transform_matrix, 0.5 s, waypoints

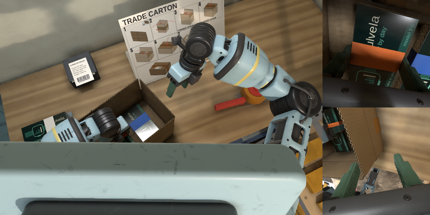R 469 -245 245, -10 30 -95, 30 -90 -32, 60. L 445 5 44, 0 0 -100, 29 -96 0, 78. Base. Camera 181 -77 967, 32 -12 -94, -38 -93 -1
right matrix: 0.950 0.296 -0.105 0.469 0.314 -0.900 0.302 -0.245 -0.005 -0.320 -0.947 0.245; gripper: 0.060
left matrix: 0.958 0.287 0.002 0.445 0.287 -0.958 -0.003 0.005 0.001 0.003 -1.000 0.044; gripper: 0.078
base: 0.000 0.000 0.000

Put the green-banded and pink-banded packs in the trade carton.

right matrix: 0.949 0.296 -0.105 0.468 0.314 -0.900 0.303 -0.245 -0.004 -0.320 -0.947 0.246
left matrix: 0.958 0.287 0.001 0.445 0.287 -0.958 -0.003 0.005 0.000 0.003 -1.000 0.036; gripper: 0.098
